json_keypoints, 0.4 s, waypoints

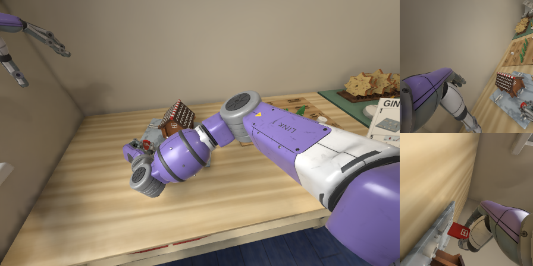R 584 0 76, 79 -51 -34, 55 84 0, 17, tips 15 24 124, 15 68 125, 6 43 69, -10 40 61. L 650 151 374, 17 -20 -97, -63 74 -26, 96, tips 15 12 123, 21 -106 124, 4 -106 125, -13 -107 122. Base. Camera 161 -34 512, 64 -30 -71, -43 -91 0
{"right": {"points": [489.7, 61.7, 117.0, 574.1, -15.2, 75.8, 594.1, 15.4, 75.8], "thumb": [15.4, 24.0, 124.1], "index": [15.2, 67.7, 125.1], "middle": [6.3, 43.3, 68.7], "ring": [-9.9, 40.3, 60.6]}, "left": {"points": [630.2, 175.3, 490.1, 614.0, 193.9, 359.2, 686.5, 108.6, 389.4], "thumb": [15.1, 12.0, 123.1], "index": [21.1, -105.7, 124.2], "middle": [4.0, -106.2, 125.3], "ring": [-12.5, -106.8, 121.6]}, "base": [0.0, 0.0, 0.000]}

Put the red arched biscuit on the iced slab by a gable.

{"right": {"points": [481.6, -18.6, 123.6, 570.0, -89.3, 82.4, 581.8, -71.3, 82.5], "thumb": [16.2, 35.3, 121.4], "index": [16.6, 56.7, 122.2], "middle": [6.3, 43.3, 64.3], "ring": [-9.9, 41.3, 57.6]}, "left": {"points": [630.3, 174.8, 489.9, 614.0, 193.4, 359.0, 686.6, 108.1, 389.2]}, "base": [0.0, -0.1, 0.000]}
